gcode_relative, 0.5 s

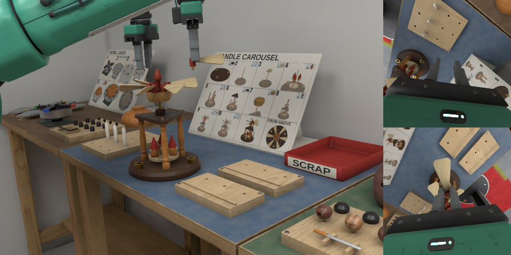R 600 -106 291, 2 -1 -100, -63 -78 0, 13. L 652 208 252, 0 0 -100, 94 35 0, 32. Base. Camera -12 -865 362, 59 77 -24, 78 -62 -6

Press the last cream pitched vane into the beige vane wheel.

T1 G91 G1 X-22.1 Y75.0 Z19.1 A-0.1 B-0.4 C51.1 S0.3
T2 G91 G1 X-0.1 Y0.3 Z0.0
